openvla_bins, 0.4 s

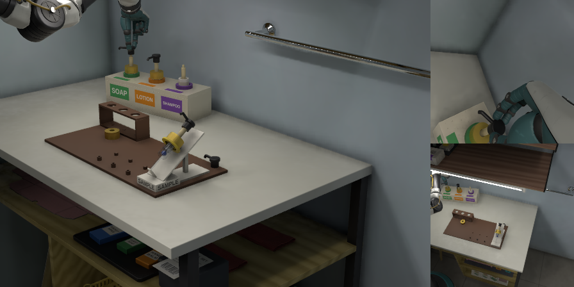R -258 -300 2181, -2 93 37, 9 -37 93, 17, tips 15 28 124, 24 59 125, 6 61 125, -10 43 56, -22 42 51. Base. Camera 1469, 0 -94 -35

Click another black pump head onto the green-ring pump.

127 131 128 128 128 128 5 128 130 127 128 127 128 128 128 128 128 128 128 128 128 128 128 128 128
